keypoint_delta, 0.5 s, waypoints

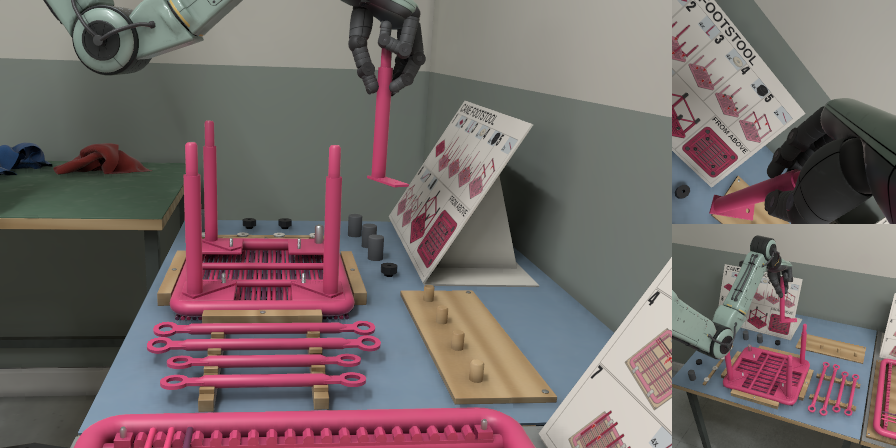R 75 53 1008, 3 98 -21, 99 0 15, 12, tips 20 38 149, 32 69 150, 9 70 150, -13 51 68. Base. Camera 372, 1 27 96, 100 -3 0

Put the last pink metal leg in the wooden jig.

R472542556484501517457501491t503518495i497489496m499490496r500499500 B500500500
